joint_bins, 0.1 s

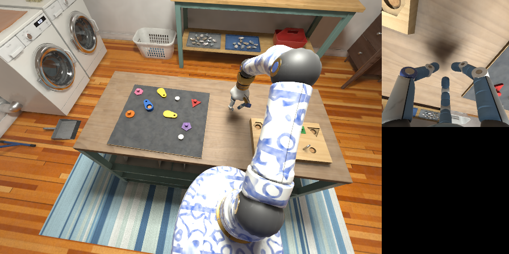R joints 9 47 12 87 -12 46 -74, 589 -11 80, 0 0 -100, 15 99 0, 29, tips 0 -23 146, 19 11 147, -20 12 146. Torso joints 543. Base. Camera 8 159 777, 52 6 -85, 12 -99 0

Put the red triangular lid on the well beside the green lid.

119 131 128 122 128 131 136 53 128 128 128 128 128 128 128 128 128 128 128 128 128
